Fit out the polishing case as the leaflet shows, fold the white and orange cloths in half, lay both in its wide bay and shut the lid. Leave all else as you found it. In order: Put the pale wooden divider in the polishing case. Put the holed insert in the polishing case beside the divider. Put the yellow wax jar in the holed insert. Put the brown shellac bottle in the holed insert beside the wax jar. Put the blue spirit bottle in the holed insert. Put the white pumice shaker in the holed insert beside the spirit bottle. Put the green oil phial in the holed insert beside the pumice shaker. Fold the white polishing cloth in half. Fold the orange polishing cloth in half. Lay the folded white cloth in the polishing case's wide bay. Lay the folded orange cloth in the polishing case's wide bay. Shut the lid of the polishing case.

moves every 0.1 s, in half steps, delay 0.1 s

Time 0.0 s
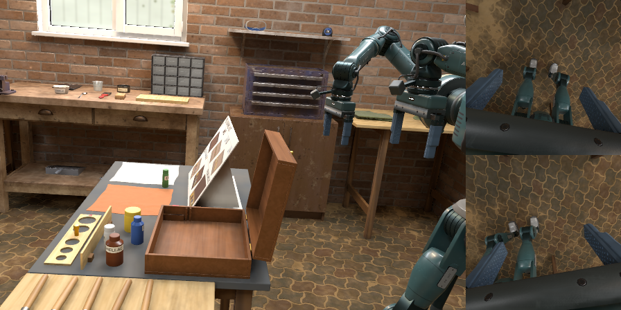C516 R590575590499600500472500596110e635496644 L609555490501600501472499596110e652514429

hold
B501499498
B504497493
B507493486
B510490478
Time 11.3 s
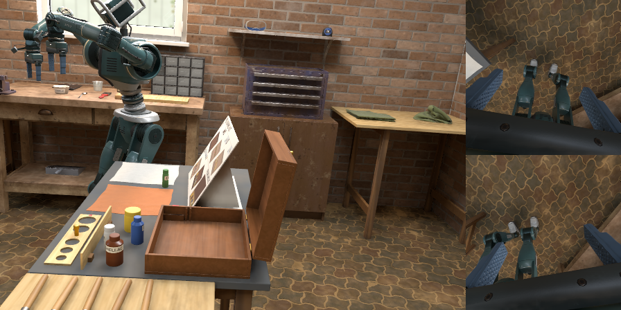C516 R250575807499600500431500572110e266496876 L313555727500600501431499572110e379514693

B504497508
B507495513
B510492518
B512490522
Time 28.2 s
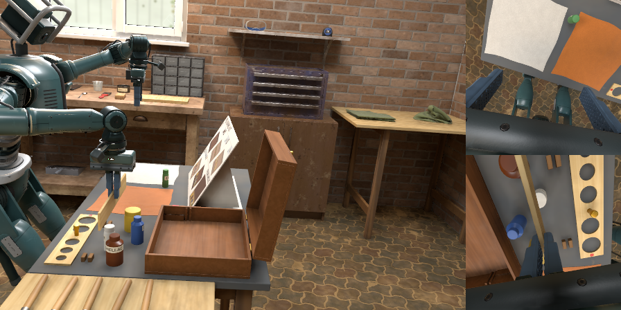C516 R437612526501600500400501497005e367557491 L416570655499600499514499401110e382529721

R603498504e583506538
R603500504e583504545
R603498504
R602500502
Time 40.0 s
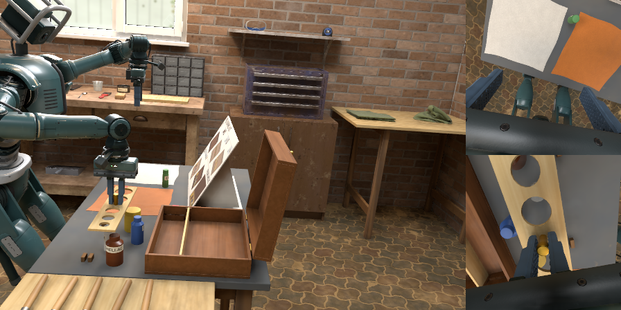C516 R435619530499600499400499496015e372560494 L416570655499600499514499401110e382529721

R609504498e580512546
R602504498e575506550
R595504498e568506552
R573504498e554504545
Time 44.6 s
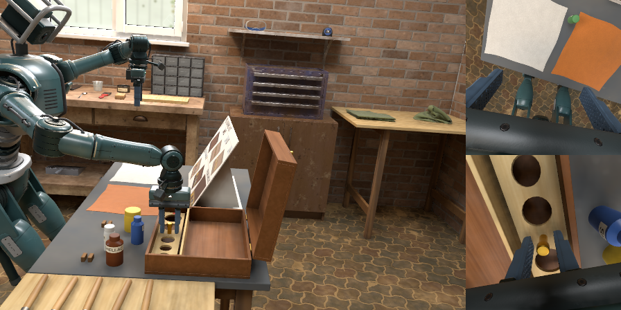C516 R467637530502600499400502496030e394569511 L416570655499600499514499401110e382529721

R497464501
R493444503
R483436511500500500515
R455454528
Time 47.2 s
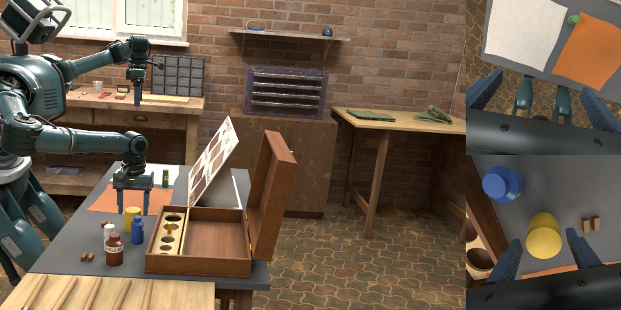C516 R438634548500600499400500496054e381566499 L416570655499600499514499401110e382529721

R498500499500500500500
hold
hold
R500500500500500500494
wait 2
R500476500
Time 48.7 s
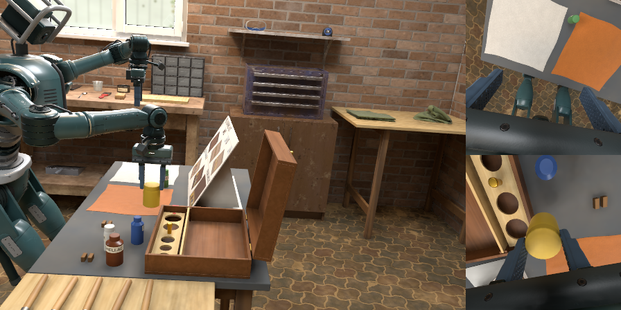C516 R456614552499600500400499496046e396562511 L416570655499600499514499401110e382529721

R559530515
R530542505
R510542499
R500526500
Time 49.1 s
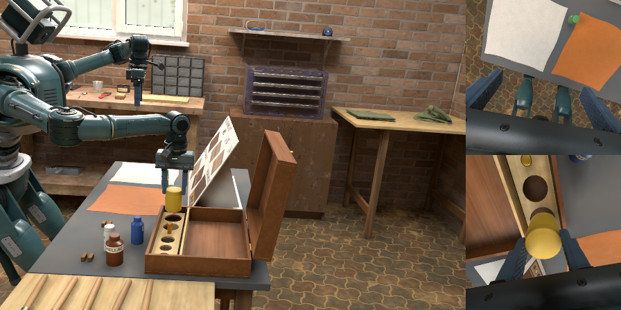C516 R467622555500600500400500496046e401565518 L416570655499600499514499401110e382529721

hold
R500500500
hold
hold
R498504499
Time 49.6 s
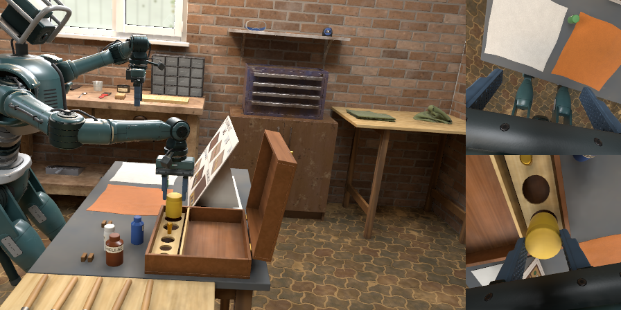C516 R467623555500600500400500496046e401565518 L416570655499600499514499401110e382529721

R498508499
R498510499
R500510500
R500512500501500498500
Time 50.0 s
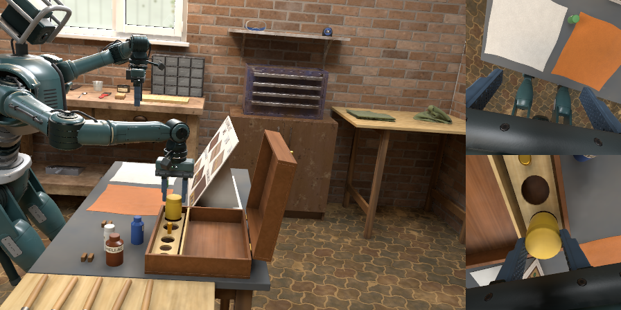C516 R466625555500600500400500496046e401566518 L416570655499600499514499401110e382529721

R500510500
R500510500
R500510500
R500510500
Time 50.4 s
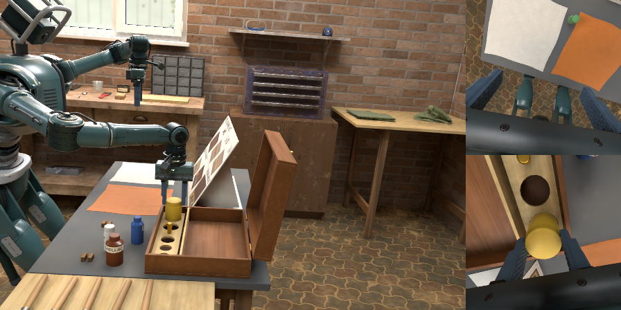C516 R467628555501600500400501496046e400567517 L416570655499600499514499401110e382529721

R500510500
R500512500
R500510500
R500510500
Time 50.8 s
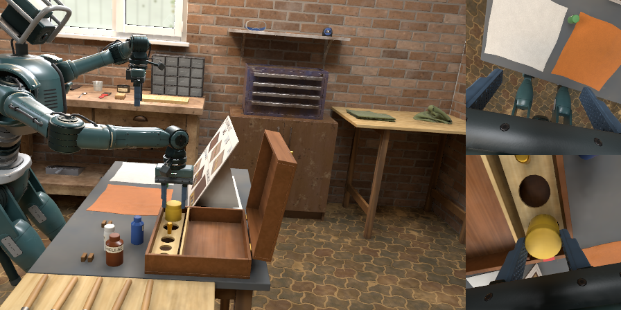C516 R467630555501600500400501496046e400568518 L416570655499600499514499401110e382529721

R500510500
R500510500
R500506500
hold
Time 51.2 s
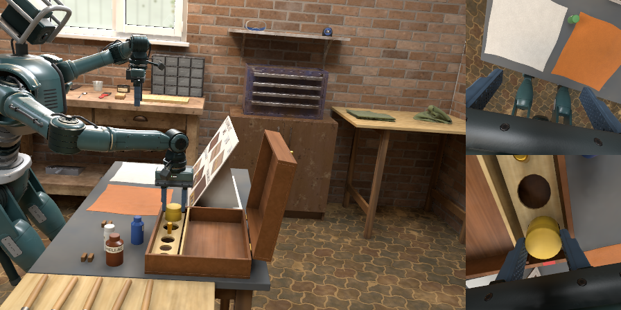C516 R467632555501600500400501496046e401569518 L416570655499600499514499401110e382529721

hold
R500504500500500500515
hold
hold
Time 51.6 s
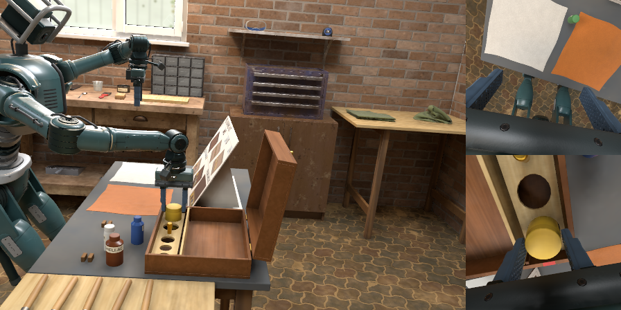C516 R467632555501600500400501496061e401569518 L416570655499600499514499401110e382529721

hold
R500492500
R500474500
R494458491
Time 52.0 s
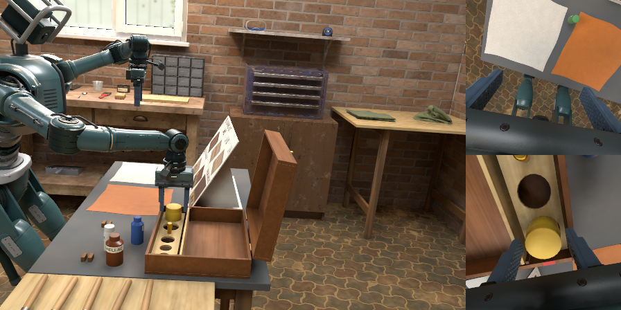C516 R467630555501600500400501496061e400568518 L416570655499600499514499401110e382529721

R482454469
R472460448501500503497
R461478429
R455494420500500500500
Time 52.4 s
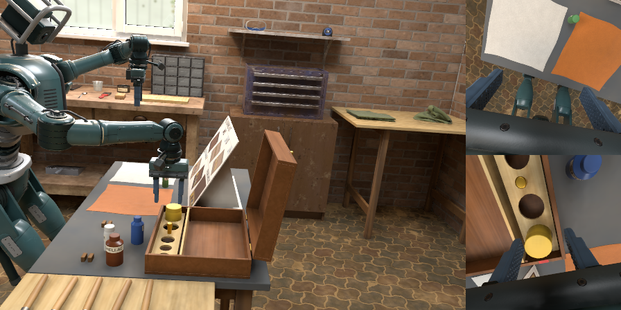C516 R461622544500600500400500496058e394565509 L416570655499600499514499401110e382529721

R453498416
R454496414500500500497
R454498414499500502500
R454498414
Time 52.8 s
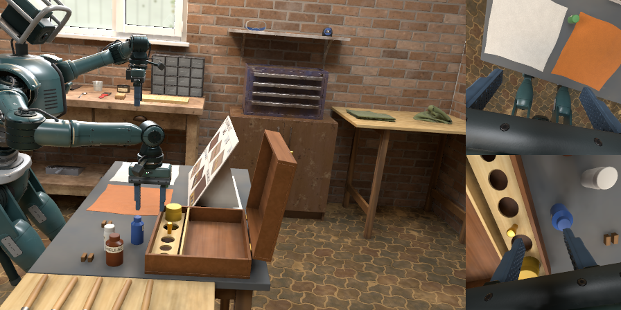C516 R451621525501600500400501497055e380562498 L416570655499600499514499401110e382529721

R453498416
R454498417500500500497
R459498425
R465498436
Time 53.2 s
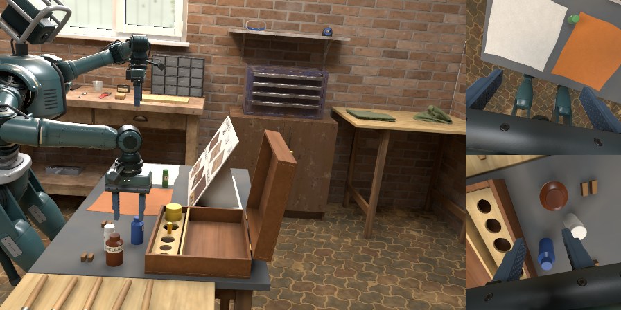C516 R441621507501600500400501496052e367559491 L416570655499600499514499401110e382529721

R473498451
R482498469
R493500486
hold
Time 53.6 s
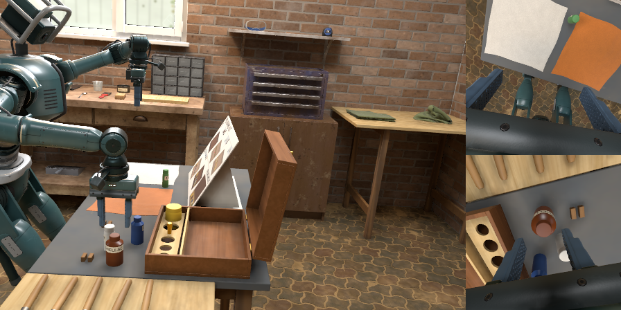C516 R436620499501600500400501496052e362558490 L416570655499600499514499401110e382529721

hold
R500516500499500502500
R500532500497500501494
R500536500
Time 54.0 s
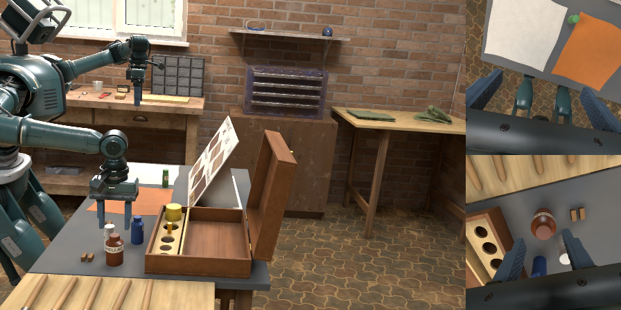C516 R436624499500600499400500496050e362558490 L416570655499600499514499401110e382529721

R500532500500500500492
R500526500
R500518500
R500510500
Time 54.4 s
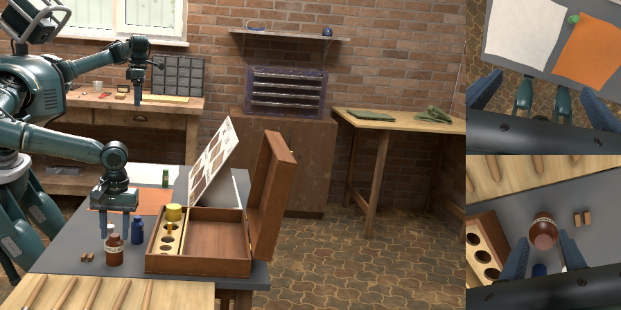C516 R437630499500600499400500496042e363559490 L416570655499600499514499401110e382529721

hold
hold
R500500500500500500478
hold
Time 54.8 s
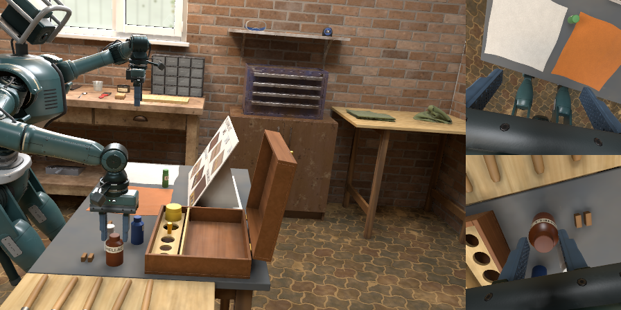C516 R437630499500600499400500496038e363559490 L416570655499600499514499401110e382529721

hold
hold
hold
hold
R500500500500500500494
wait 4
R500480500
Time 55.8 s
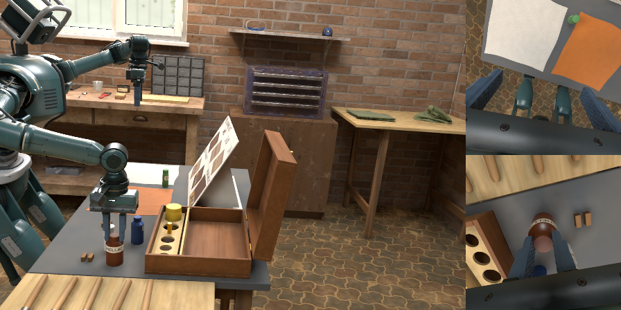C516 R436630499500600499400500496025e363559490 L416570655499600499514499401110e382529721

R500456500
R502428501
R505412503
R514416519
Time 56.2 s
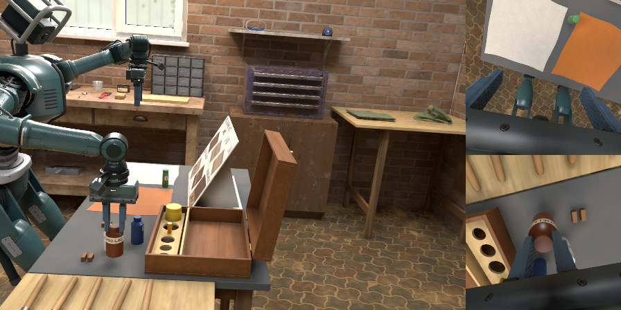C516 R437619499500600499400500496025e362557490 L416570655499600499514499401110e382529721

R528434538
R547462560e554500519
R558488575e572502529
R563498582
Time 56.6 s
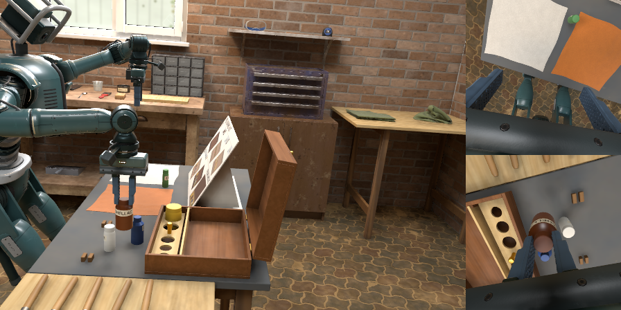C516 R446607512500600499400500496025e373557494 L416570655499600499514499401110e382529721

R563500582
R563500585
R561500581
R557504576
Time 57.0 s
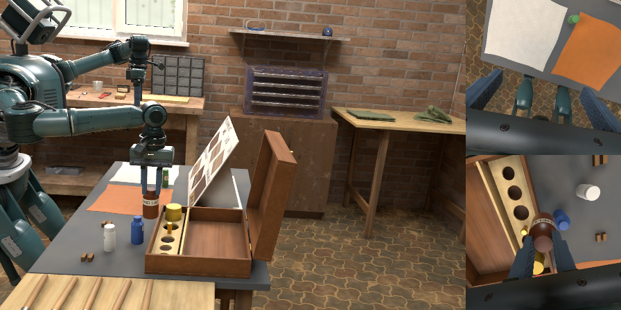C516 R460607530500600499400500497025e390559505 L416570655499600499514499401110e382529721

R549512564
R531532540
R512550518
R502552504
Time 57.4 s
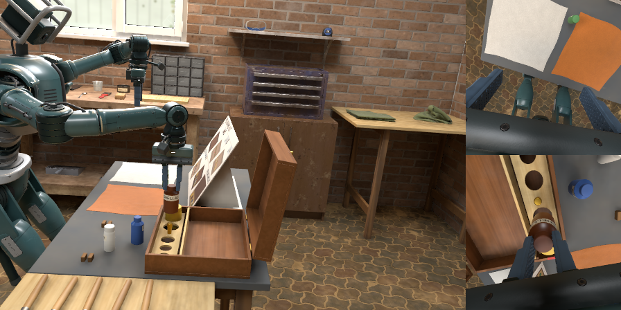C516 R467612540500600499400500497025e397562512 L416570655499600499514499401110e382529721

R500540500
R500522500
hold
hold
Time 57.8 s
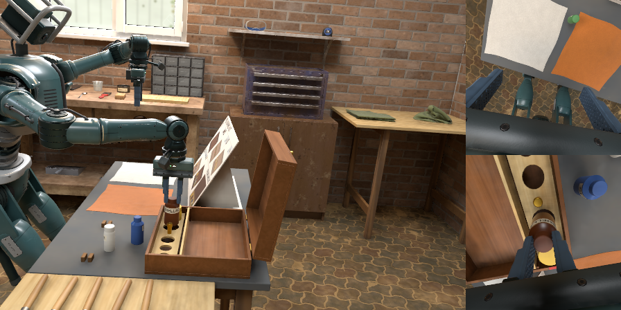C516 R467619540500600499400500497025e397564513 L416570655499600499514499401110e382529721

hold
R498502499
R498506499
R498510499
R498510499
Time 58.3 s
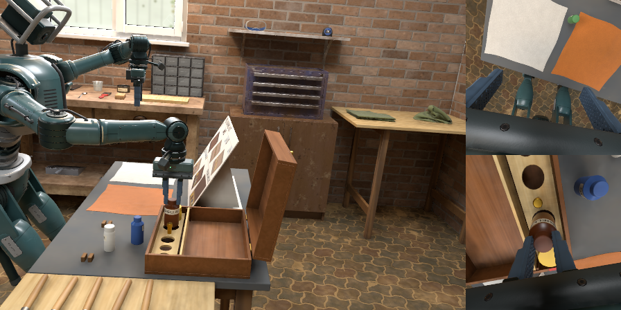C516 R467621540500600499400500496025e397565512 L416570655499600499514499401110e382529721

R498510499
R500510500498500499500
R500510500
R500510500
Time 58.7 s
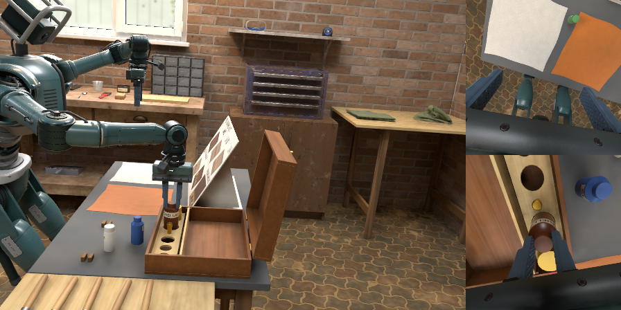C516 R467623540500600498400500497025e397566512 L416570655499600499514499401110e382529721

R500510500
R500512500
R500512500
R500510500
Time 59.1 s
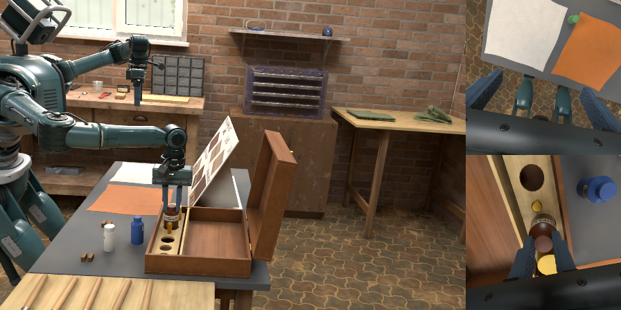C516 R467626540500600498400500497025e397567513 L416570655499600499514499401110e382529721

R499510502
R499510502
R500508500
R500506500
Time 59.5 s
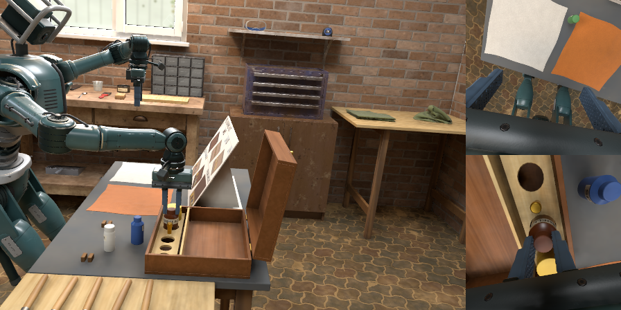C516 R467628540500600498400500497025e397567513 L416570655499600499514499401110e382529721

hold
hold
R500502500500500500515
hold
hold
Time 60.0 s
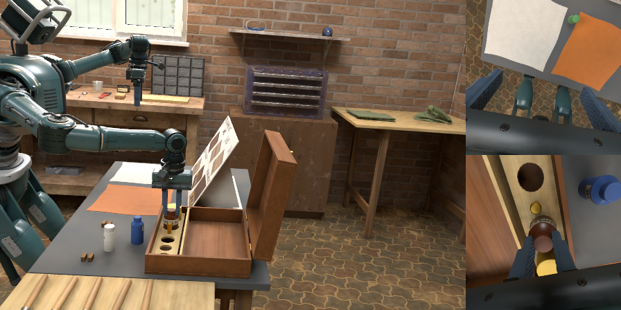C516 R467628540501600498400500497032e397568513 L416570655499600499514499401110e382529721

hold
R500490500
R500470500
R487456494
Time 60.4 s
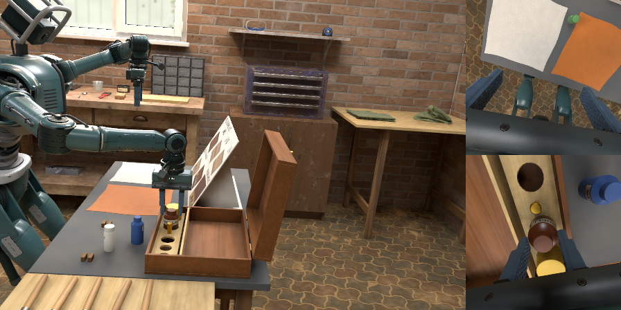C516 R467627540500600498400500496040e397567513 L416570655499600499514499401110e382529721

R457460478
R432474465502500501506
R419492459
R423504461502500501504
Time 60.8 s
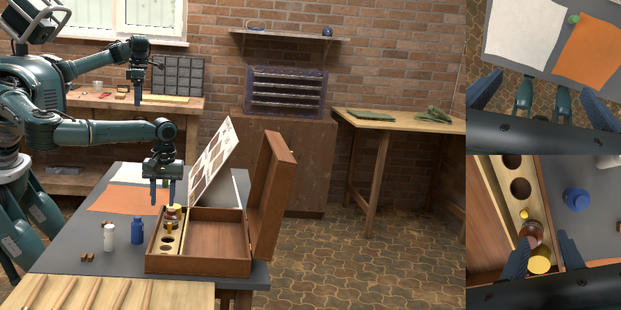C516 R454620533501600499400501497046e385563502 L416570655499600499514499401110e382529721

R442506471
R462504482
R484502492
hold
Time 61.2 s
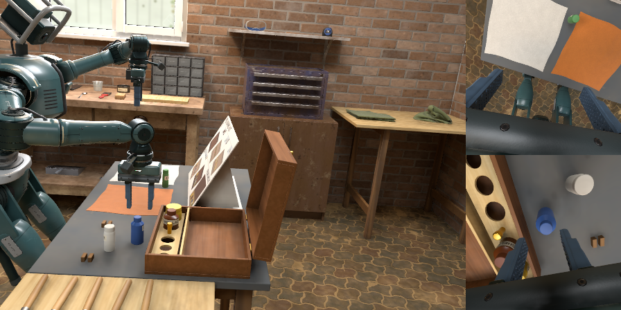C516 R445620529501600499400501496047e376562496 L416570655499600499514499401110e382529721

hold
hold
R500516500
R498532499500500500494
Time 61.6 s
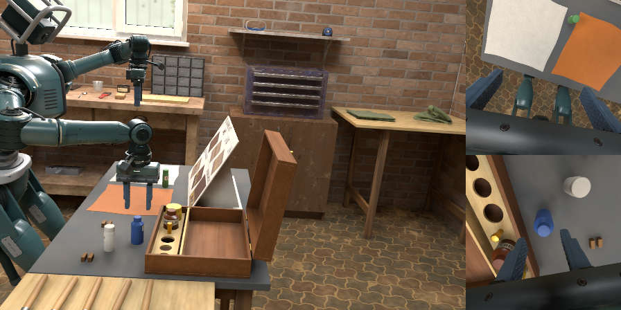C516 R445621529501600499400501496047e377562496 L416570655499600499514499401110e382529721

R498538499
R500532500500500500490
R500526500
R500518500
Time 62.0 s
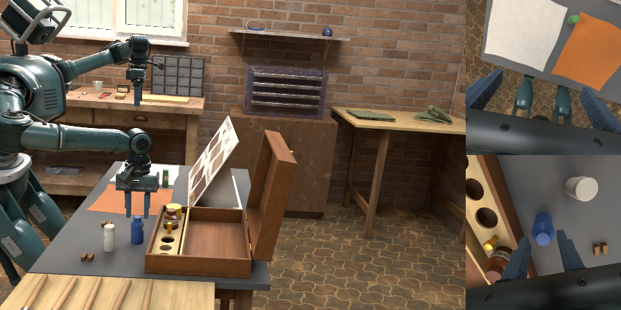C516 R445628528500600499400500496037e377564497 L416570655499600499514499401110e382529721

R500510500
hold
hold
R500500500500500500478
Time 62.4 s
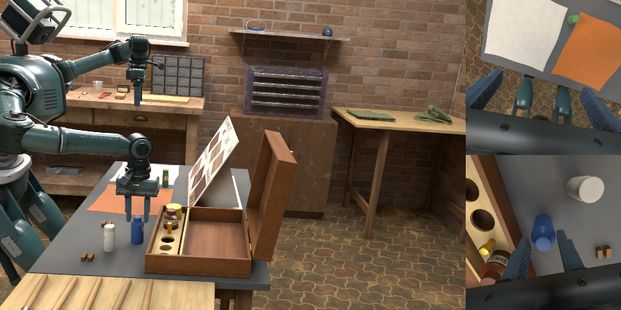C516 R445630529500600499400500496037e377565497 L416570655499600499514499401110e382529721

hold
hold
hold
hold
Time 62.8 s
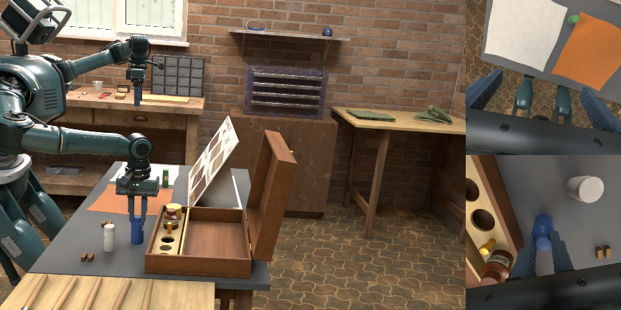C516 R445630529500600499400500496021e377565497 L416570655499600499514499401110e382529721

hold
R500500500500500500494
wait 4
R500480500
R500458500
R503434499
R509420497e503478499
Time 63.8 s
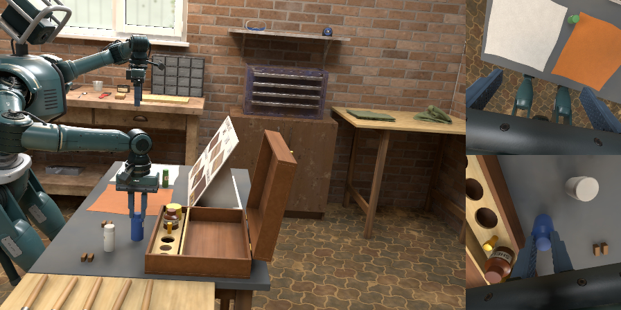C516 R445624528500600499400500497021e377563496 L416570655499600499514499401110e382529721

R535430487e526478512
R563450477e547488526
R582476470e557500538
R586496468
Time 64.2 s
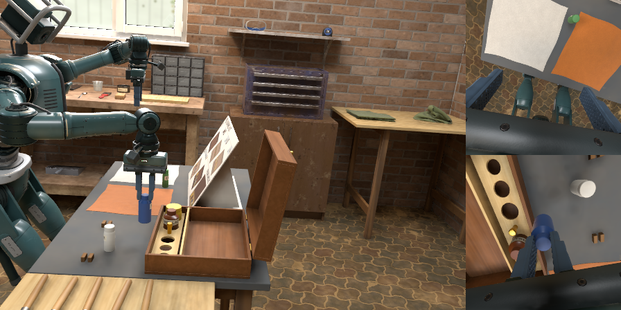C516 R457610524499600500400499497021e385560501 L416570655499600499514499401110e382529721

R567518475
R544534484
R523542491
R507538497
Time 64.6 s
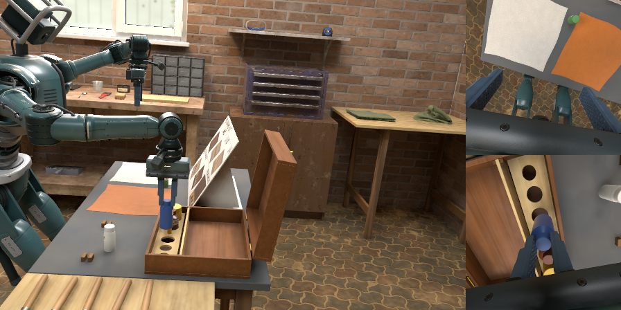C516 R467615520499600500400499497021e393562508 L416570655499600499514499401110e382529721

R500522500
hold
hold
R500502500
R497506501
